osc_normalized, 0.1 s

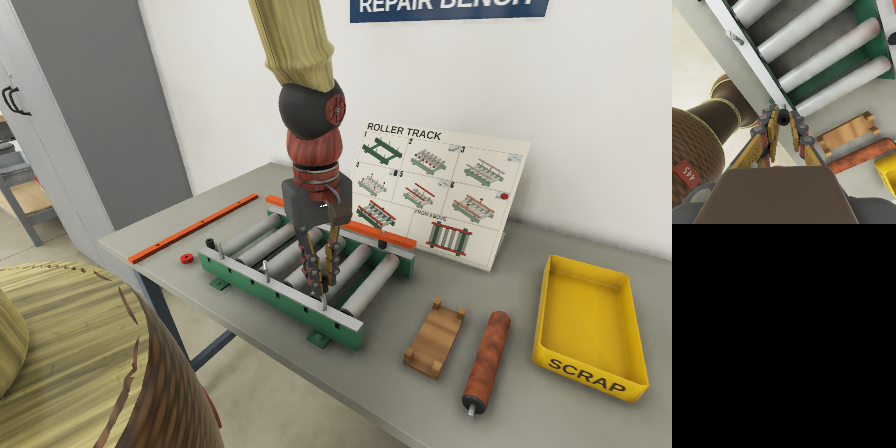R 434 61 136, 0 0 -100, 96 -28 0, 18. Camera 174 -271 498, 56 64 -52, 74 -67 -3

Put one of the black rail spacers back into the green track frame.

[0.000, -0.003, -0.015, 0.000, 0.000, 0.000, 0.80]
